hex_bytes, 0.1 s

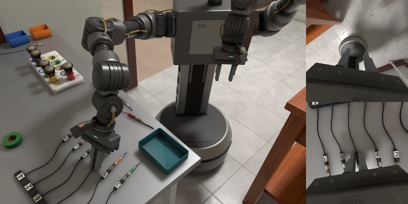R -180 629 412, -24 90 -36, -83 0 56, 10. L 271 536 735, 0 100 0, -100 0 6, 40. Camera 645, 0 67 74, 100 0 0

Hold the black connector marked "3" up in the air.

800800800800800800FFF800800800800800800A1F
